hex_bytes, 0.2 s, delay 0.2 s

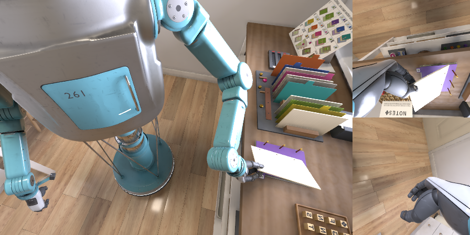R -620 845 114, -37 84 40, 8 46 -88, 40, tips 15 19 125, 21 74 125, 4 75 126. L 300 592 169, 95 21 22, 12 -92 38, 0, tips 16 -41 124, 20 -54 125, 4 -53 124. Base. Camera 1464, 0 84 55, 100 0 0

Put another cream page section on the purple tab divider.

80080080080080080093F80080080080080080080080080082D7618337817F8903FFF800800800800800800800800800800800800
